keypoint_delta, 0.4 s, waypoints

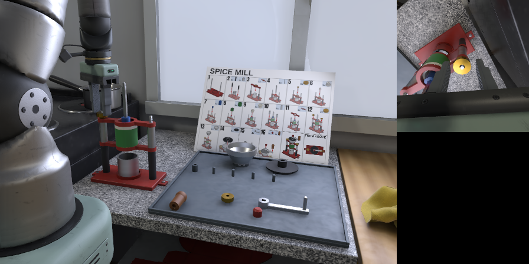R -253 223 891, -1 100 0, -73 -1 69, 41. Camera 414, 0 30 95, 100 -1 0

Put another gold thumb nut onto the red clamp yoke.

R512405494501500502499500500
